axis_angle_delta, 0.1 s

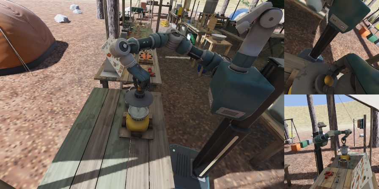R 467 103 1058, 1 -5 -100, -100 -5 -1, 20, tips 16 25 124, 24 60 126, 6 59 125, -10 43 56, -22 42 51. Camera 329 628 1441, 19 -76 -62, -95 -30 8

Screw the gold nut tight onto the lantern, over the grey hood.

position: 0.1 0.1 -0.1; rotation: 0.02 0.00 -1.00 29.3; gripper: 0.5; thumb: 0.3 2.0 -0.5; index: -0.2 -1.3 -0.4; middle: 0.0 -0.8 -0.3; ring: 0.0 0.0 0.0; little: 0.1 0.0 0.1
